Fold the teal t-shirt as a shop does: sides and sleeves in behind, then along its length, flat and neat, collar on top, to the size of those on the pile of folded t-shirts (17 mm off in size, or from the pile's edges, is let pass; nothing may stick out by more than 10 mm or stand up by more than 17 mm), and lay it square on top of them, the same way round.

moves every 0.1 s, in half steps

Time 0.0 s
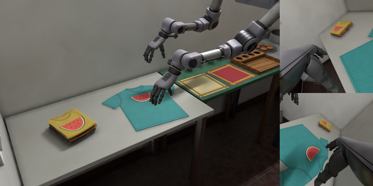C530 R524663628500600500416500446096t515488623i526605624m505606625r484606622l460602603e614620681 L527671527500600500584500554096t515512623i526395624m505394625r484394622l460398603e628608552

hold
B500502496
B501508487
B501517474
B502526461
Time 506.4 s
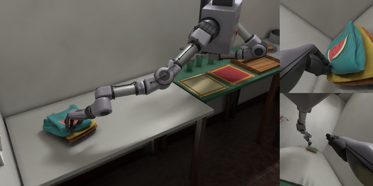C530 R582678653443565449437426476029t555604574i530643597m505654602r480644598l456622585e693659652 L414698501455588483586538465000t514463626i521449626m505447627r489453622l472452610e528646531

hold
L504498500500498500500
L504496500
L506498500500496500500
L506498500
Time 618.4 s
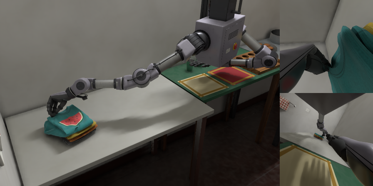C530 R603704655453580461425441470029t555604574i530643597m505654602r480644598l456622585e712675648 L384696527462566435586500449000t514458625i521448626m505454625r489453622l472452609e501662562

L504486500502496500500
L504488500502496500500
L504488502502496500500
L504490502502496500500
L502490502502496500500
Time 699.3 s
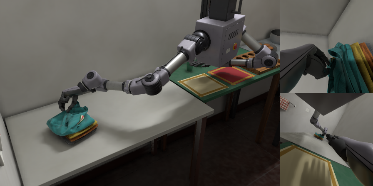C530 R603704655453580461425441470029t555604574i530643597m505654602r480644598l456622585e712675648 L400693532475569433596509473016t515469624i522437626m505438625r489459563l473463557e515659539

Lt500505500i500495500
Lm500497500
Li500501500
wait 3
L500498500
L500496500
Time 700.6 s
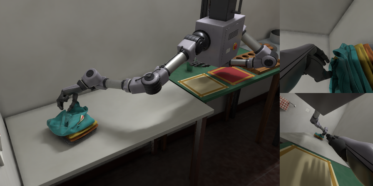C530 R603704655453580461425441470029t555604574i530643597m505654602r480644598l456622585e712675648 L400690532476571433597510476026t515474624i522432626m505433625r489460566l473463559e514657539

L498482498504494502500
L500484498504492502500
L500484500504492502500
L500486500504492502500
L500486498506492502500
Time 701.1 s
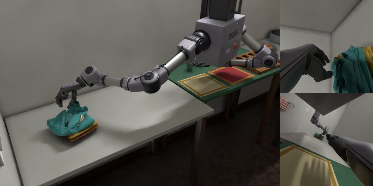C530 R603704655453580461425441470029t555604574i530643597m505654602r480644598l456622585e712675648 L400686532480573435598512483026t515474624i522432626m505433625r489460566l473463559e513656540

L498490498508490503500
L498488498510488505500
L496492498512488507500
L496490494512488507500
L493490492514486507500
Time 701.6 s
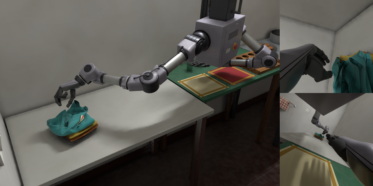C530 R603704655453580461425441470029t555604574i530643597m505654602r480644598l456622585e712675648 L399683531482578440598518495026t515474624i522432626m505433625r489460566l473463559e512657542

L493490492514486507500
L491492493514486507500
L491492491514486507500
L489492489514486507500
L489492487514486507500
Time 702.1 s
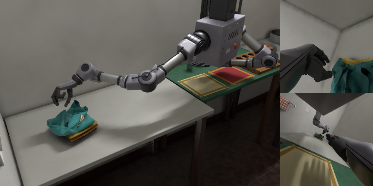C530 R603704655453580461425441470029t555604574i530643597m505654602r480644598l456622585e712675648 L397681529484585450597524510026t515474624i522432626m505433625r489460566l473463559e509658546

L489494489516486507500
L489494489517484509500
L487494487515484509500
L489496487514486507500
L489496489514486507500
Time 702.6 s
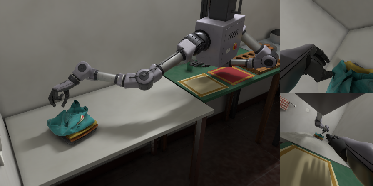C530 R603704655453580461425441470029t555604574i530643597m505654602r480644598l456622585e712675648 L394680526484590460592528526026t515474624i522432626m505433625r489460566l473463559e505659551

L491496489515486509500
L491498489517484509500
L491498489517486509500
L493500490517486511500
L495500490515488511500
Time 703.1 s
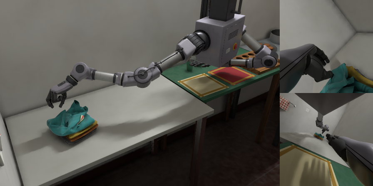C530 R603704655453580461425441470029t555604574i530643597m505654602r480644598l456622585e712675648 L392680524481594472585530542026t515474624i522432626m505433625r489460566l473463559e502657555

L495500488515488511500
L493500488517488513500
L493500490517488511500
L497502490515488511500
L497502490515490511500
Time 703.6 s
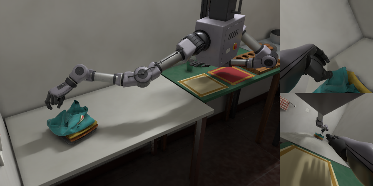C530 R603704655453580461425441470029t555604574i530643597m505654602r480644598l456622585e712675648 L390680522473595483577532555026t515474624i522432626m505433625r489460566l473463559e502656554

L497502490515490511500
L495502488515490509500
L495502490515490509500
L495502492513490509500
L499504490511490509500
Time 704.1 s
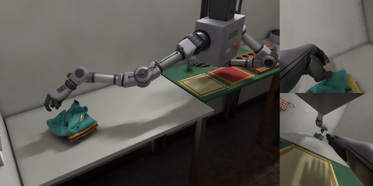C530 R603704655453580461425441470029t555604574i530643597m505654602r480644598l456622585e712675648 L389681520467594492569530566026t515474624i522432626m505433625r489460566l473463559e503656553

L497504492513492509500
L497502492511492507500
L497504492511492507500
L498504494511492507500
L500504494508494505500
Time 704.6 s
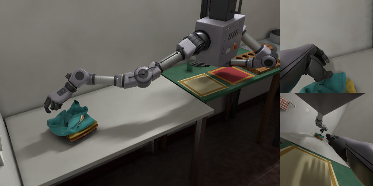C530 R603704655453580461425441470029t555604574i530643597m505654602r480644598l456622585e712675648 L388682518460592499562528573026t515474624i522432626m505433625r489460566l473463559e503656553

L500502496504496504500
hold
hold
L498500502496504498500t500502500i500498500m500498500
L498500504492508497500
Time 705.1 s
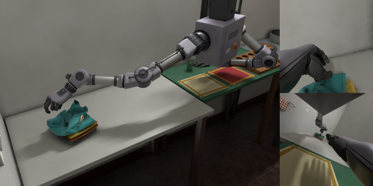C530 R603704655453580461425441470029t555604574i530643597m505654602r480644598l456622585e712675648 L388682518460592498562529573028t515475624i522432626m505432625r489460566l473463559e503656552

L498502506490510495500
L498502506488512493500
L497502508488514493500
L497500508486514493500
L497502508486514493500
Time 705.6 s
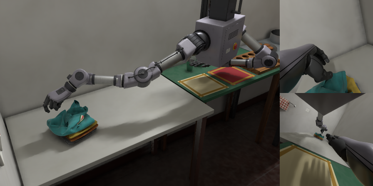C530 R603704655453580461425441470029t555604574i530643597m505654602r480644598l456622585e712675648 L388682519465593492572532562030t515476624i522430626m505431625r489460566l473463559e502656554

L498502506484514493500
L499504508483516491500
L499504508483518491500
L497504508483518491500
L497504508481518491500
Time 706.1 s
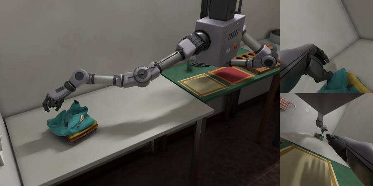C530 R603704655453580461425441470029t555604574i530643597m505654602r480644598l456622585e712675648 L387683521471594482583534545030t515476624i522430626m505431625r489460566l473463559e502657555

L497504508481518491500
L496504506481518491500
L496504506481516491500
L497506508482516493500
L497506508482518493500
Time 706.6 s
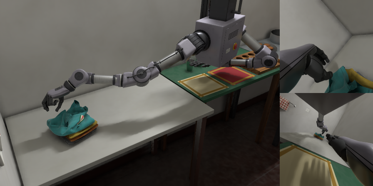C530 R603704655453580461425441470029t555604574i530643597m505654602r480644598l456622585e712675648 L386684523474592471591534525030t515476624i522430626m505431625r489460566l473463559e501657558

L499508508482518493500
L498506506482516493500
L498508506482516493500
L498508506484516493500
L498508506484516493500
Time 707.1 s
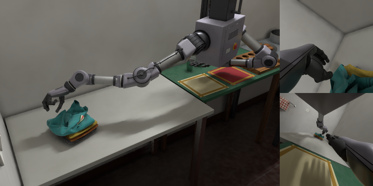C530 R603704655453580461425441470029t555604574i530643597m505654602r480644598l456622585e712675648 L386686524474588460595531506030t515476624i522430626m505431625r489460566l473463559e501658558

L498506504486514495500
L498506504486514495500
L498506504486512495500
L498508504488512495500
L498506504490510495500
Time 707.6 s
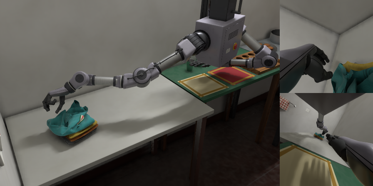C530 R603704655453580461425441470029t555604574i530643597m505654602r480644598l456622585e712675648 L385688525473584452596526491030t515476624i522430626m505431625r489460566l473463559e501659559

L498506504490508497500
L498502502494506498500
hold
hold
L500500500
hold
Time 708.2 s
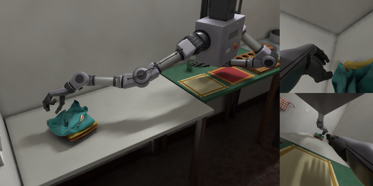C530 R603704655453580461425441470029t555604574i530643597m505654602r480644598l456622585e712675648 L385688525473582450596524487030t515476624i522430626m505431625r489460566l473463559e501660559

L500504500498502498500
L496506500494506498500
L494506500492508499500
L494506500490510499500
L496508500490510497500
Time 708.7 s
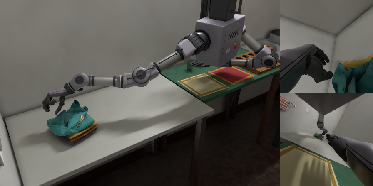C530 R603704655453580461425441470029t555604574i530643597m505654602r480644598l456622585e712675648 L384689525471580447596522481030t515476624i522430626m505431625r489460566l473463559e500660561

L494508500488510497500
L494508500488512497500
L494510500488514497500
L494512500486514497500
L494512500486512497500
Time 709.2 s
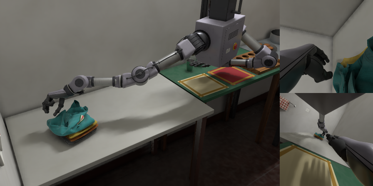C530 R603704655453580461425441470029t555604574i530643597m505654602r480644598l456622585e712675648 L383691525467575442593516468030t515476624i522430626m505431625r489460566l473463559e499659563

L494512500486514497500
L496510500486514497500
L498512498486514495500
L498514498486514495500
L498512500488514497500
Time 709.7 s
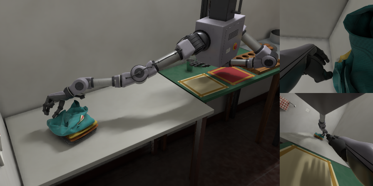C530 R603704655453580461425441470029t555604574i530643597m505654602r480644598l456622585e712675648 L381694524462568437589508455030t515476624i522430626m505431625r489460566l473463559e498658566

L498512502488512499500
L500512498490508499500
L500512500492508499500
L500510500494506500500
L500512500494506500500
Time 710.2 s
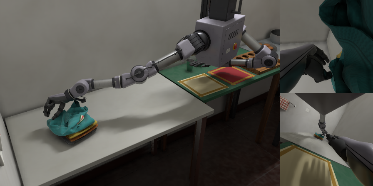C530 R603704655453580461425441470029t555604574i530643597m505654602r480644598l456622585e712675648 L381697524457563435585503447030t515476624i522430626m505431625r489460566l473463559e498659566

L500512500494506500500
L500510500496506498500
L500510498496504498500
L500510498496504500500
L500508500496504500500
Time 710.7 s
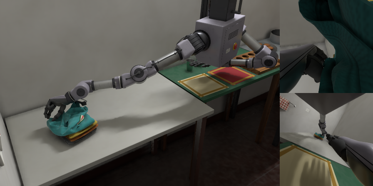C530 R603704655453580461425441470029t555604574i530643597m505654602r480644598l456622585e712675648 L381700524455560434582500443030t515476624i522430626m505431625r489460566l473463559e498659567

L502508500496504500500
L500504500498502500500
hold
hold
hold
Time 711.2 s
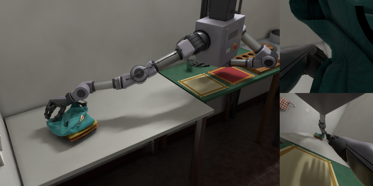C530 R603704655453580461425441470029t555604574i530643597m505654602r480644598l456622585e712675648 L381701524453559434581499442030t515476624i522430626m505431625r489460566l473463559e498659567

Lt500498500i500503500m500501500
L502502500t500494500i499506500m500504500
L502502498
L504502498t500495500i499506500m500505500
L506502496t501495500i500501499m500505500
L508502495500500502500t500496500i500501499
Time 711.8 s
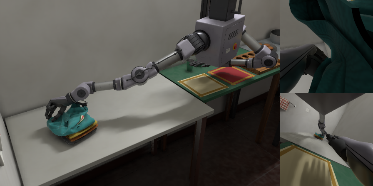C530 R603704655453580461425441470029t555604574i530643597m505654602r480644598l456622585e712675648 L381701524453559434581499442019t515470625i522435626m505437625r489460566l473463559e499661565

L506502496502500504500t500495500m500505500
L506502498t500495500m500505500
L506500498502500504500t501495500i500501500m500505500
L506500498502500504500t501495500m500505500
L506500498504500504500t501495500m500505500
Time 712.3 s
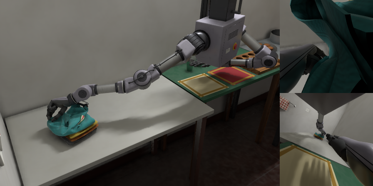C530 R603704655453580461425441470029t555604574i530643597m505654602r480644598l456622585e712675648 L383701523452558435582503442010t515463625i522432626m505444625r489460566l473463559e503664560

Lt500495500m500505500
L502502500502500502500t500494499m500505500
Lt500493499m500505500
Lt501494500m500505500
hold
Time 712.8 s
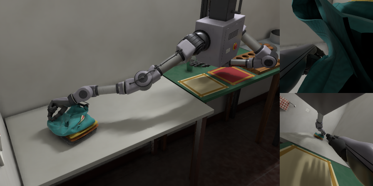C530 R603704655453580461425441470029t555604574i530643597m505654602r480644598l456622585e712675648 L383701523451559436582505442002t514458625i522432626m505450626r489460566l473463559e504664559

Lt501493498i499507499m500506498
Lt503478490i499515496m500513493r500500498l500499498
Lt505464481i498521493m500519488r500500497l500500497
Lt506461476i498521492m500522485
Lm500519487r500500497l500500498
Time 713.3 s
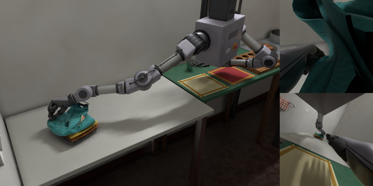C530 R603704655453580461425441470029t555604574i530643597m505654602r480644598l456622585e712675648 L383701523451559436582506442000t516451623i522438625m505456624r489460563l473462557e504664559

Lr500500497l500500498
Lt506468480m500509494l500500498
Lr500500497l500500498
L500500500l500499498
L500496500m500509493r500499497l500499498
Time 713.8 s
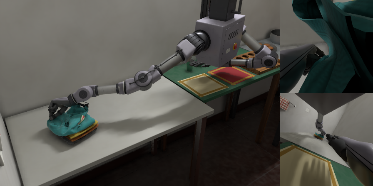C530 R603704655453580461425441470029t555604574i530643597m505654602r480644598l456622585e712675648 L383701523451559436582505442000t515448622i522438625m505462620r489460559l473462554e504664559

L500490500l500499498
L500486500t506471481i498519492m500508494r500499498l500499498
L500484498t504478487i499515494m500505497r500499498
L500484498502500500500t503485493i499511497m500501500l500499498
L500484498504500500500t502488494i499510497m500500501r500499499l500499499
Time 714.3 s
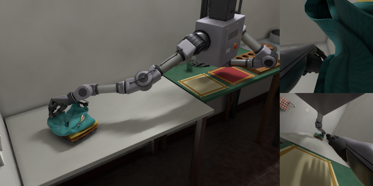C530 R603704655453580461425441470029t555604574i530643597m505654602r480644598l456622585e712675648 L383698523451559436582506442000t515448622i522437625m505461620r488458556l472461551e504663557

L500484500506498500500t502488495r500498499
L500486500506498500500m500501500
L500486500508498499500r500499500
L500486498508498499500
L500486498508496499500
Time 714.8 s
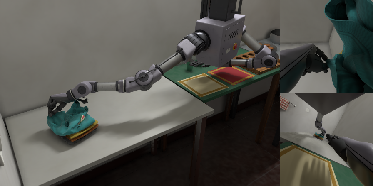C530 R603704655453580461425441470029t555604574i530643597m505654602r480644598l456622585e712675648 L383694523452563439583509444000t515448622i522437625m505461621r488457555l472460550e504661555

L500488498508496499500
L502490500508498497500
L502490500506498498500
L500492498506498500500
L500494498506498500500
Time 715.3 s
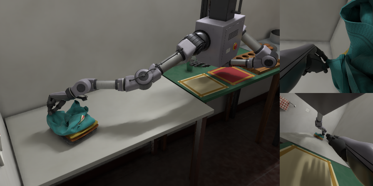C530 R603704655453580461425441470029t555604574i530643597m505654602r480644598l456622585e712675648 L383692522454567442584511447000t515448622i522437625m505461621r488457555l472460550e504660554

L500494498506498500500
hold
hold
L502500500
hold
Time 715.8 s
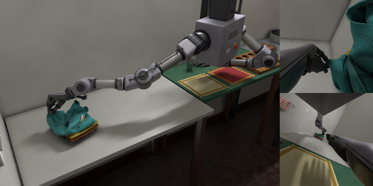C530 R603704655453580461425441470029t555604574i530643597m505654602r480644598l456622585e712675648 L383691522455569443584512448000t515448622i522437625m505461621r488457555l472460550e504659554

hold
hold
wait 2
L500498498
L500494498502500500500
L500490496
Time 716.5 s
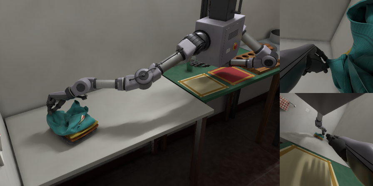C530 R603704655453580461425441470029t555604574i530643597m505654602r480644598l456622585e712675648 L384690522455569444584512448000t515448622i522437625m505461621r488457555l472460550e504658553

L500490496502498500500
L502490496502498500500
L502490498504500500500
L502488496
L502486494502500500500
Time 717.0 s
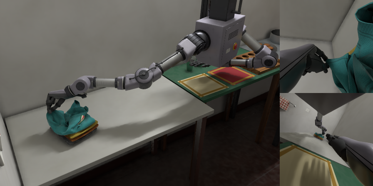C530 R603704655453580461425441470029t555604574i530643597m505654602r480644598l456622585e712675648 L384688521455570445585514449000t515448622i522437625m505461621r488457555l472460550e504657552

L502486496504498500500
L502488496
L502488496504500500500
L502486496
L502484496504500502500
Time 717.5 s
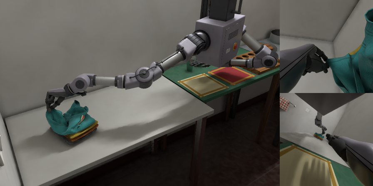C530 R603704655453580461425441470029t555604574i530643597m505654602r480644598l456622585e712675648 L384684520456572447585515450000t515448622i522437625m505461621r488457555l472460550e505655550

L502486496
L502488496504500500500
L502486496504500500500
L502486496504498500500
L502488496
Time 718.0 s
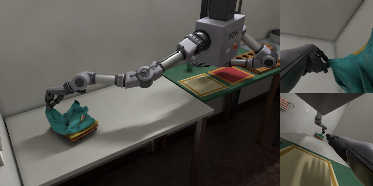C530 R603704655453580461425441470029t555604574i530643597m505654602r480644598l456622585e712675648 L385681519456574449585517451000t515448622i522437625m505461621r488457555l472460550e505652547

L502490496504500500500
L502488496
L502488496502500500500
L502490496502500500500
L502492498504500500500
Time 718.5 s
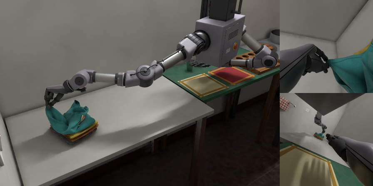C530 R603704655453580461425441470029t555604574i530643597m505654602r480644598l456622585e712675648 L385678518456575451585518451000t515448622i522437625m505461621r488457555l472460550e506651546

L502494498
hold
L500498500
hold
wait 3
L498502500
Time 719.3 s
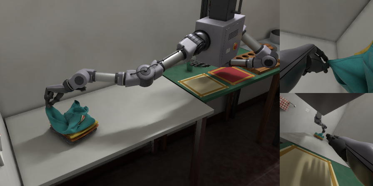C530 R603704655453580461425441470029t555604574i530643597m505654602r480644598l456622585e712675648 L385677518456575451585519451000t515448622i522437625m505461621r488457555l472460550e506650545

L498506500498500500500
L496508500496500500500
L496508500496500500500
L496508502496500500500
L496510500496500500500
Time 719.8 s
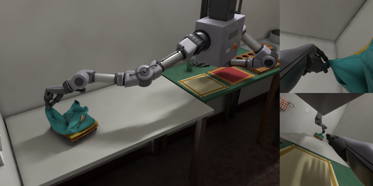C530 R603704655453580461425441470029t555604574i530643597m505654602r480644598l456622585e712675648 L384679518456574449585517451000t515448622i522437625m505461621r488457555l472460550e505651548

L496510500496502500500
L496510502494502500500
L496512502494500500500
L496512502494500500500
L496512502
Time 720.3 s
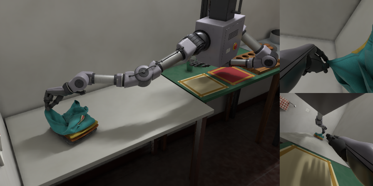C530 R603704655453580461425441470029t555604574i530643597m505654602r480644598l456622585e712675648 L383682518455571446585515449000t515448622i522437625m505461621r488457555l472460550e503653551

L498512502494502500500
L498512502
L498514502494500500500
L498516504
L498516506496500498500
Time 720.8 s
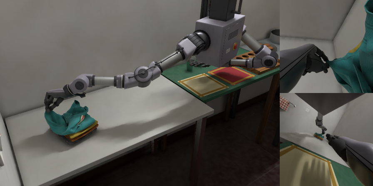C530 R603704655453580461425441470029t555604574i530643597m505654602r480644598l456622585e712675648 L383685519455569444585513448000t515448622i522437625m505461621r488457555l472460550e503655553

L498516504494500498500
L498516504494500500500
L498516502496498500500
L500516504496498500500
L500512506498498498500
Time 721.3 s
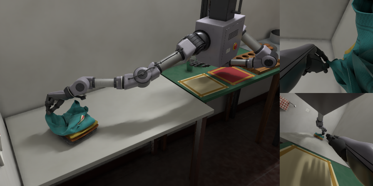C530 R603704655453580461425441470029t555604574i530643597m505654602r480644598l456622585e712675648 L383689520456567440585511448000t515448622i522437625m505461621r488457555l472460550e502657556

L503510508498496498500
L505506510500496498500
L509508513500496498500
L511506511500496498500
L513508511502496498500
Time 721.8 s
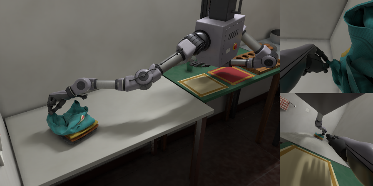C530 R603704655453580461425441470029t555604574i530643597m505654602r480644598l456622585e712675648 L385691522459568439587509452000t515448622i522437625m505461621r488457555l472460550e504660554

L511506511502494498500
L511506511500494500500
L509506511502494500500
L511504509502494500500
L509502509502494500500
